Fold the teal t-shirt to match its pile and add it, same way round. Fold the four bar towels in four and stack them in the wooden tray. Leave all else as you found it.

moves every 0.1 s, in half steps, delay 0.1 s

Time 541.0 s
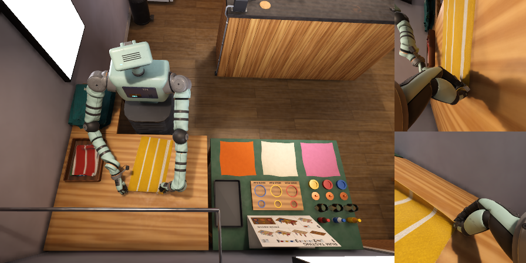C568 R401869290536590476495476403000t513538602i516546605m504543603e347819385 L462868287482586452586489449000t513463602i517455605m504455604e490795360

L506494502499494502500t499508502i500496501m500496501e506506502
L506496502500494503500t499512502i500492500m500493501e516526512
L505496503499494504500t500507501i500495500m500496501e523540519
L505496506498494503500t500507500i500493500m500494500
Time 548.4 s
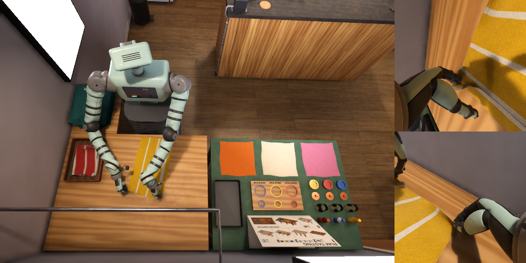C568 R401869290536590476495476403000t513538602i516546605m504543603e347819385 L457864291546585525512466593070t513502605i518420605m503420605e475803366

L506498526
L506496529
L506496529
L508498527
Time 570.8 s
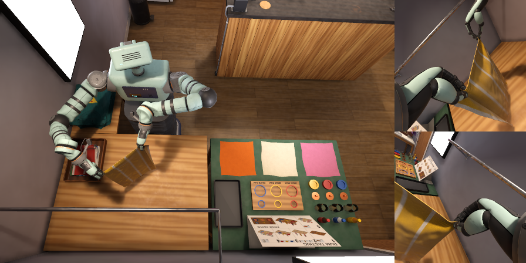C568 R399764298525597494555481419000t513538602i516545605m504543603e335765364 L444764333491599488514514598000t513464603i518453605m504454604e526714378

R537496479498506499500 L538498478
R537498479 L538498478
R537498479498504499500 L538498478
R537498479498506499500 L538498478
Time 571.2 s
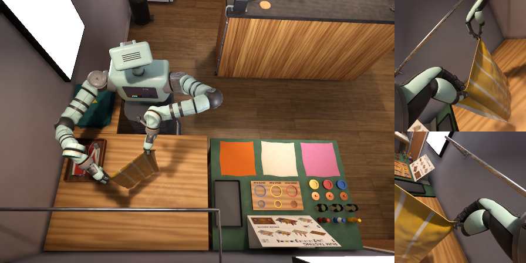C568 R407764293525597493553480417000t513538602i516545605m504543603e340764361 L452764328491599488514514598000t513464603i518453605m504454604e531717380

R537496479 L538498478
R535498478497504500500 L538498478498498499500
R535498478497506500500 L538498478
R529498484 L530498482
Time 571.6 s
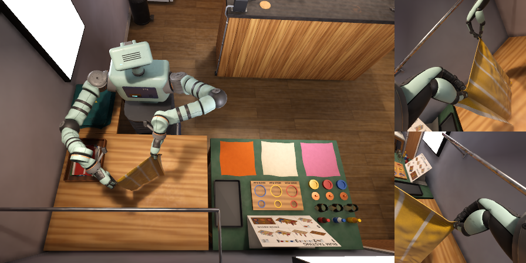C568 R415764288525596492550480416000t513538602i516545605m504543603e348763357 L460764323491599487514514598000t513464603i518453605m504454604e536721382

R519496491498502499500 L520496489
R510496497 L510496497
hold
hold
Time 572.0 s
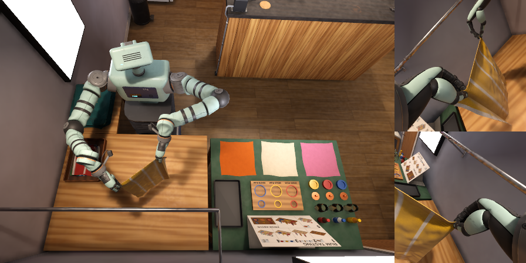C568 R420764284525596491548479415000t513538602i516545605m504543603e353762356 L466764319491599487513514598000t513464603i518453605m504454604e539723383

R495498504500502500500
R498498503
L496496502
hold
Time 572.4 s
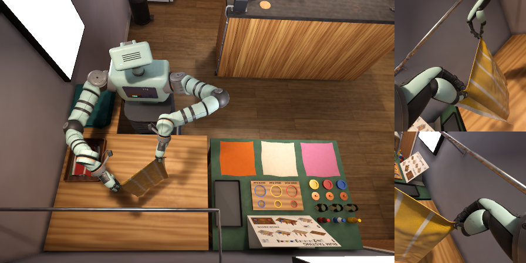C568 R420764285525596491548479415000t513538602i516545605m504543603e353762356 L465764319492599487513514598000t513464603i518453605m504454604e539723383

hold
hold
R495500504 L495502504
R491506506 L491508506
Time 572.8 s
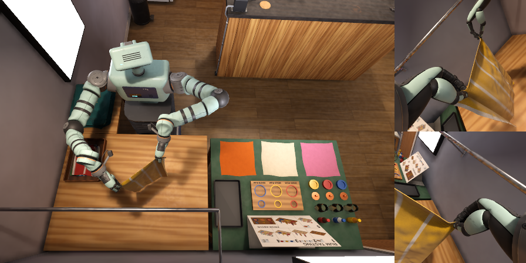C568 R420764285525596491548479415000t513538602i516545605m504543603e353762356 L465764319492599487513514598000t513464603i518453605m504454604e538723383

R487514508 L487514508
R481518509 L484516508
R480516511 L481516509
R480516511 L480516511
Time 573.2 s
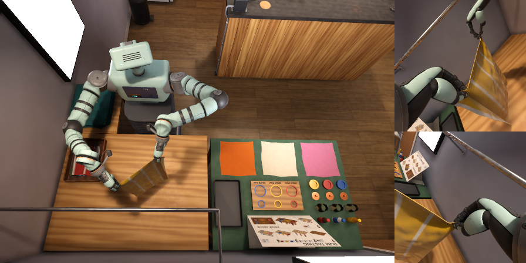C568 R417767285525596490547479414000t513538602i516545605m504543603e350765357 L463767320492599487513514598000t513464603i518453605m504454604e537723381

R480514511 L479514512
R480512511 L480512511
R479510509 L480510511
R477510511 L477510511
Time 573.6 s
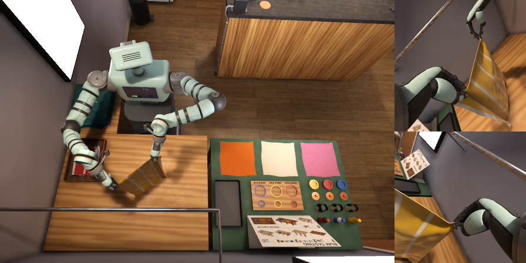C568 R413771287525596490547479415000t513538602i516545605m504543603e346768359 L458771322492599487513514598000t513464603i518453605m504454604e535723379

R476506513 L475508511
R475506511 L476506513
R476506513 L476506513
R476506513 L476508513
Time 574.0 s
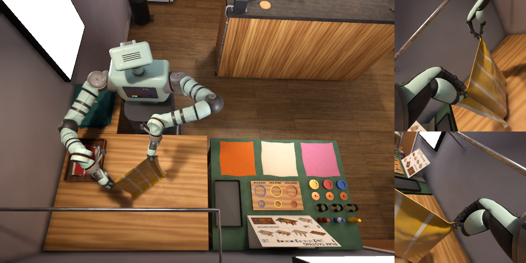C568 R408774289525596490547479415000t513538602i516545605m504543603e341770361 L453774324492599487513514598000t513464603i518453605m504454604e531723376

R476508513 L476508513
R476508513 L476506513
R478508514 L478508514
R481510513 L481510513
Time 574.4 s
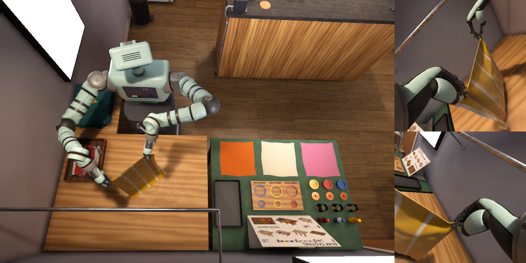C568 R403776291525596490547479414000t513538602i516545605m504543603e336772364 L448776326492599487513514598000t513464603i518453605m504454604e527722373

R481512513502500501500 L481510513
R481510513 L481510513
R481512513502500501500 L481512513
R482512512 L482514514
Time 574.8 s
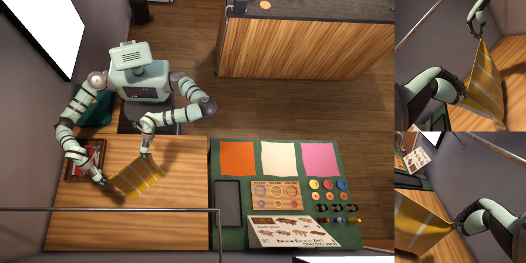C568 R398779294525596491547480414000t513538602i516545605m504543603e332774367 L443779329492599487513514598000t513464603i518454605m504454604e522722371

R484512513502500501500 L482514514
R482512514 L482514514
R482514514502500501500 L482514514
R484514516 L484514516
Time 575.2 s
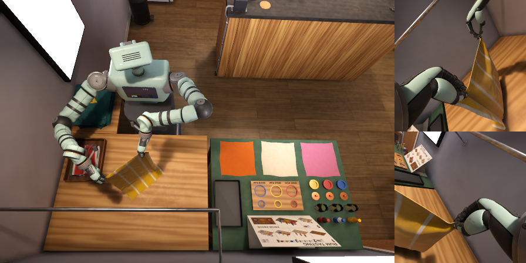C568 R393783296524597492548481414000t513538602i516545605m504543603e327777370 L438783331492599487513514598000t513464603i518453605m504454604e517723367

R485516514502500501500 L485514514
R485516514 L487516515
R489512512502498501500 L488512514
R493508510 L493508510
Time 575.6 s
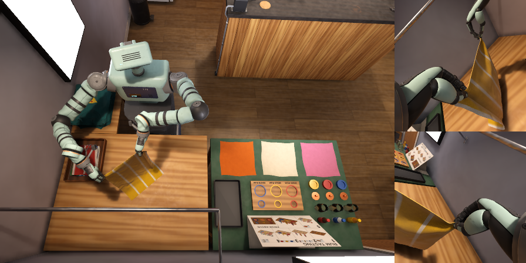C568 R390787299524597493548482414000t513538602i516545605m504543603e325778373 L435787334492599487513514598000t513464603i518453605m504454604e514723366

L498504506
hold
hold
hold
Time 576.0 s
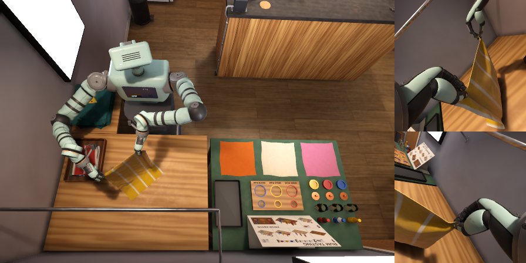C568 R389788300523597494548483414000t513538602i516545605m504543603e324779374 L434788335492599487513514598000t513464603i518453605m504454604e512724365

hold
hold
L503496502
hold
hold
L503498502
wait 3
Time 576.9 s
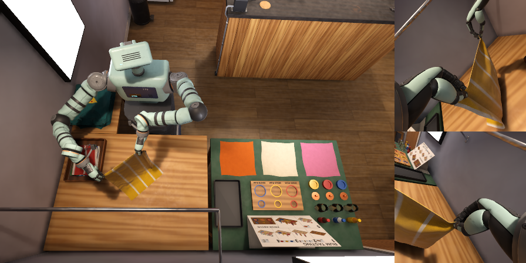C568 R389788300523597494548483414000t513538602i516545605m504543603e324779374 L434788335492599487513514598000t513464603i518453605m504454604e513724365

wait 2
R498502506 L497502508
R495508511 L494508513502500501500
R490514517 L489514519
R488518521502500501500 L484518526
R487520522 L483520527501500498500
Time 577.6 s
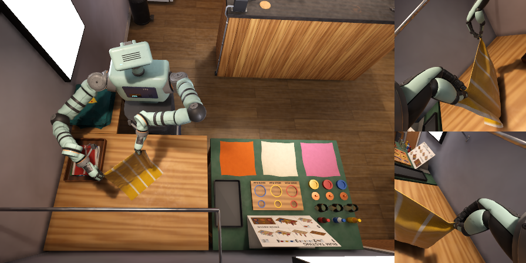C568 R388791302523597493548483414000t513538602i516545605m504543603e322780376 L433791337491599488513513598000t513464603i518453605m504454604e510724364

R487520522 L483522527
R488522521502500501500 L484522526502498501500
R488522521 L484522526502498501500
R487522522502500501500e489518519 L484522526
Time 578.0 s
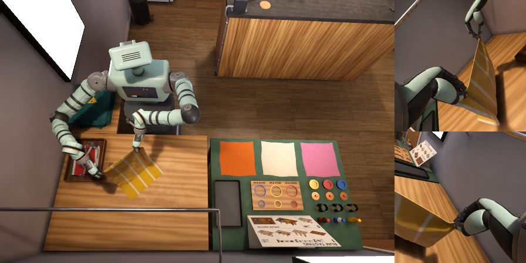C568 R384796306523597495548484414000t513538602i516545605m504543603e318783380 L429796342492599489513512598000t513464603i518453605m504454604e504725362

R487522522 L484522526503500500500e465502495
R487522522502500501500 L484522526e467502494
R487520522 L484520526
R487522522502500501500 L485522524
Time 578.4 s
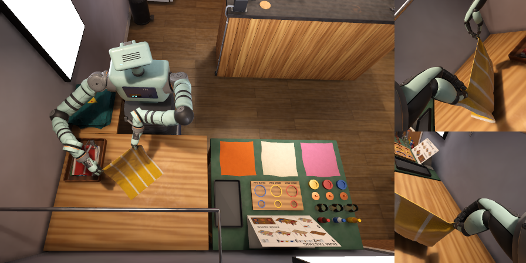C568 R381802310522597496548485414000t513538602i516545605m504543603e315786386 L425801347492599490512511599000t513464603i518453605m504454604e496726360

R487522522 L485522524503500500500
R487522522502500501500 L485524524
R485522521502502501500 L485524524
R485522521502502501500 L485522524
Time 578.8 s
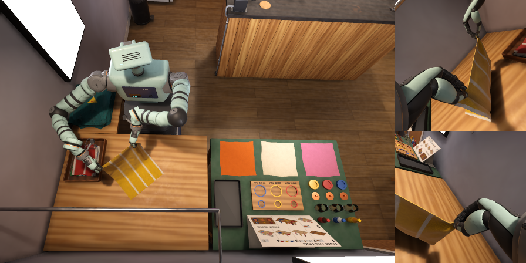C568 R377808316522598497548486413000t513538602i516545605m504543603e311789393 L420808353492599491512509599000t513464603i518453605m504454604e486729358

R485522524 L485522524502500501500
R485524524502500501500 L484524523
R484524523 L484524523
R484522523502500501500 L485524524503500500500
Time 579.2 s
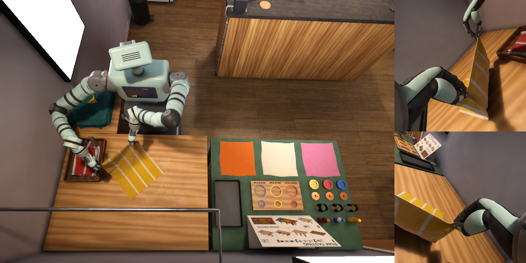C568 R374813320521598497548487413000t513538602i516545605m504543603e309790397 L417813357492599492512509599000t513464603i518453605m504454604e481732358

R484522523502502501500 L485524524
R484524523502502501500 L484524523
R484524523 L485522521
R489518519502500501500 L487516518
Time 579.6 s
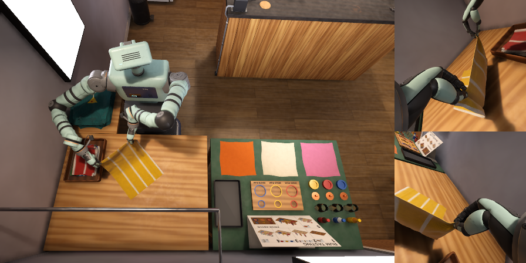C568 R369819324521598498547488412000t513538602i516545605m504543603e306791404 L413819362492600493512507599000t513464603i518453605m504454604e473735358

R492512514 L492512514502500501500
R497504508
hold
hold
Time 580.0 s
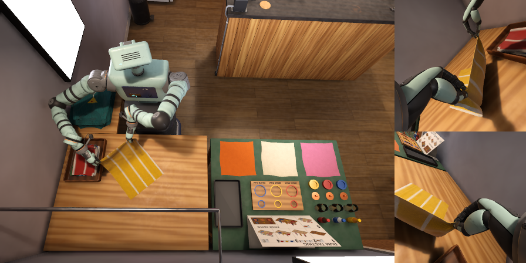C568 R367822327520598499547489412000t513538602i516545605m504543603e305792407 L411822364492600494512507599000t513464603i518453605m504454604e469738358

hold
L500498503
hold
hold
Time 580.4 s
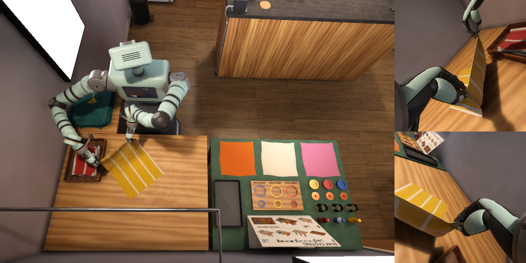C568 R367822327520598499547489412000t513538602i516545605m504543603e305791407 L411822364492600494512507599000t513464603i518453605m504454604e469738358

hold
hold
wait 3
R506498495 L508498496
R511500488 L514498488
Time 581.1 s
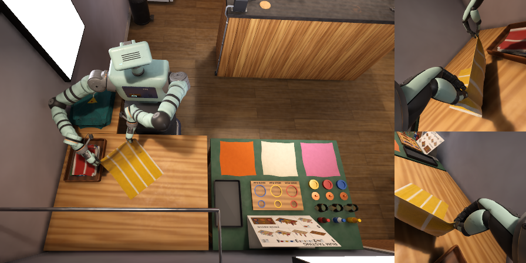C568 R367822327520598499547489412000t513538602i516545605m504543603e305791407 L411822364492600494512507599000t513464603i518453605m504454604e469738358

R517500480 L517502480501498498500
R521502473e521520471 L521504473
R522504472500502500500 L524504473502500501500
R524504473 L524506473502500501500
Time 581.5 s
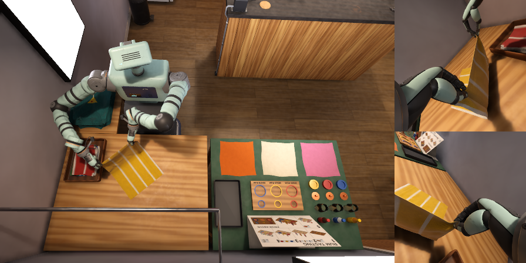C568 R370823323520598499547489412000t513538602i516545605m504543603e308794402 L414823360493600495511506599000t513464603i518453605m504454604e474739357

R524504473 L523506475503498500500
R521506473 L523506475
R522508476499502502500 L523508475
R523508475 L523508475500498500500
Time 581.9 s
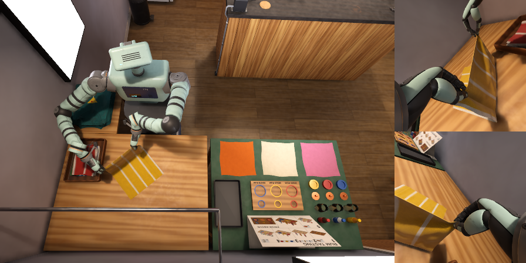C568 R375825316521598499546490412000t513538602i516545605m504543603e313797396 L418825353493600497510504599000t513464603i518453605m504454604e482741355

R523508475 L523508475503498500500
R522508476500502500500 L522510476504498501500
R523510477 L522512476504498501500
R522512476500502500500 L523514477506496499500
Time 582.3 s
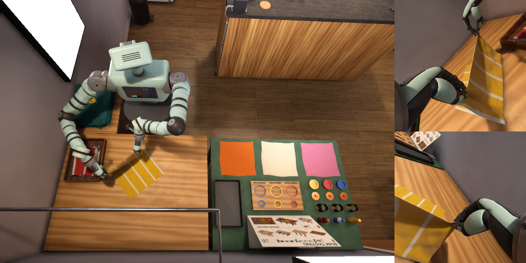C568 R379828310520598499545490411000t513538602i516545605m504543603e318799390 L423828347493600499509502600000t513464603i518453605m504454604e488744354

R521514478499504502500 L523516477
R522516479 L523516477503498500500
R522516479500502500500 L522516479504496501500
R522518479500504500500 L522518479504496501500
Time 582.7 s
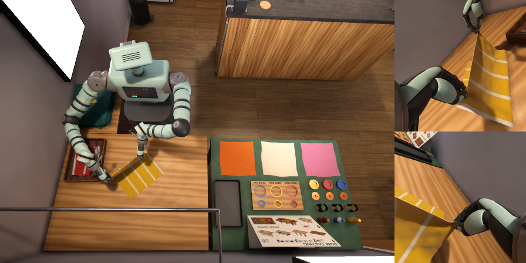C568 R384832304520598499544490411000t513538602i516545605m504543603e324802386 L428832342493600502507499600000t513464603i518453605m504454604e494747353

R522518479 L522520479504496501500
R521518481 L522520479506496499500
R519520479500502500500 L522520479
R519520479502504501500 L520520482503498500500
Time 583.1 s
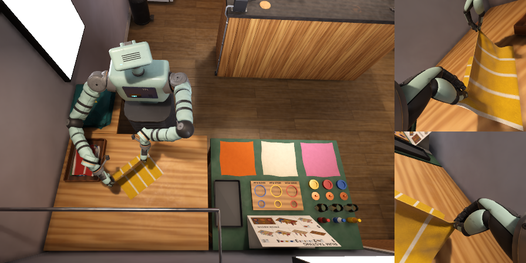C568 R389837299520598499542491410000t513538602i516545605m504543603e331804381 L433837336494600506504494600000t513464603i518453605m504454604e499752353

R520520482 L518520481504496501500
R517520483499502502500 L520522482507494500500t501493498i499507498m500501500
R517520483499504502500 L520522482507494500500t501495498i499506498
R519522484502504501500 L517522483507496500500
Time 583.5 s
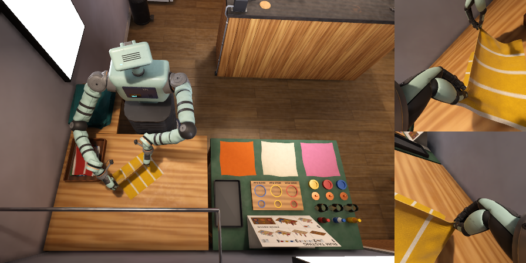C568 R393842295519598500541492409000t513538602i516545605m504543603e336806379 L436842332493599510501490600000t513464603i518453605m504454604e502754353

R516524484 L516524484507496500500t501492497i500507497m500502499
R516524484502502501500 L517526483504494501500t501490497i500508497
R517524483502504501500 L517526483504494501500t501492497i500507497
R514526483 L516526484507496500500t501491497i499508497
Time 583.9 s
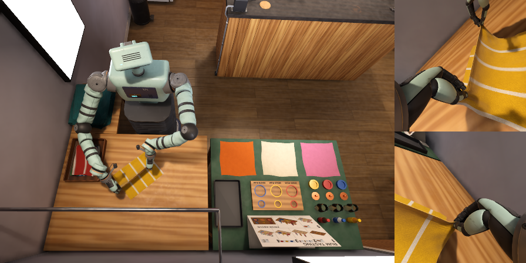C568 R396848291519598501539493408000t513538602i516545605m504543603e342807375 L440848328493599515497485599000t513464603i518454605m504455604e503759353

R516526484499502502500 L516526484507494500500t501494498i499506498m500501500
R516524484499504502500 L516526484507494500500
R515524486502504501500 L516526484507494500500e497516500
R515526486 L519526484506494502500e497516500
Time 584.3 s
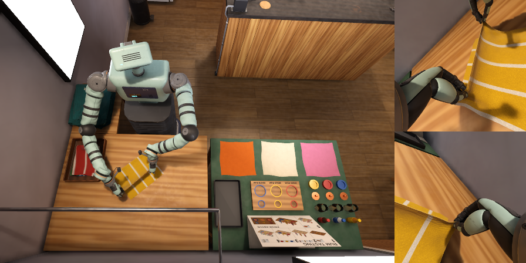C568 R400855286518598501536495407000t513538602i516545605m504543603e351807372 L444856324492597521492478597000t513464604i518453606m504455604e504764353

R516524484502502501500 L517524483506494502500t501492497i499508497
R515524486 L516524484507496500500t501494498i499507498
R511518488 L513520489504496501500
R507512493500502500500 L509512494503496500500
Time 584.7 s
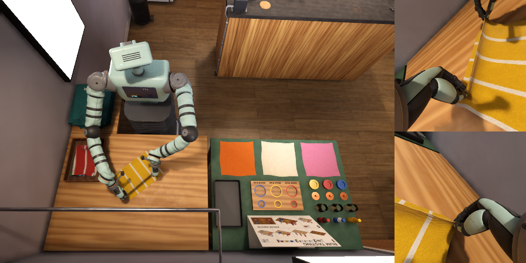C568 R403861283518598503536496407000t513538602i516545605m504543603e357806370 L447861320490596525489474596000t513464604i518454606m504455604e504767353

R504504498 L504506498t501493498
hold
L500496503
Lm500502499
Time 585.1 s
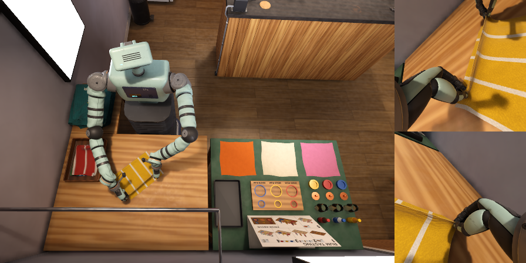C568 R404863281518598503535496406000t513538602i516545605m504543603e361806368 L448863319490596527488472595000t513465604i517454606m504455605e503769354

Li500507497
hold
hold
R499494502
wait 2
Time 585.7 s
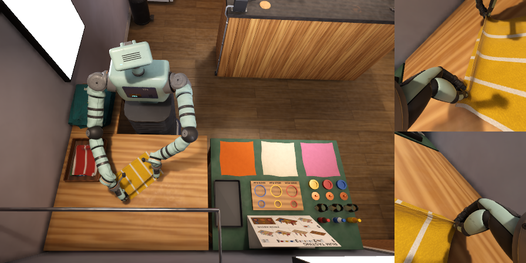C568 R404863281518598503535496406000t513538602i516545605m504543603e361806368 L448863319490596526487472595000t513464604i518454606m504455604e504768354

hold
R502500501499502502500 L502500501
R503502500498504503500 L504504498
R505506496495506504500 L507506497500498500500
R507508497494506505500 L508508496
